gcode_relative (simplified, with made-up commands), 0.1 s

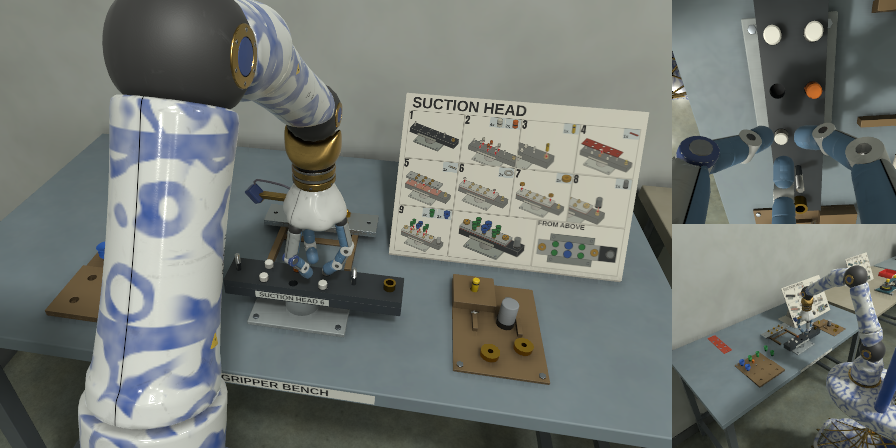R 478 -112 962, 0 -1 -100, 72 -69 0, 21, tips 0 -18 146, 16 9 146, -16 9 147. Base. Camera -140 -131 1494, 81 -1 -59, -1 -100 1

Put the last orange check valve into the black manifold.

G91 G1 X8.9 Y19.5 Z4.8 A0.0 B-0.1 C1.8 S22.0
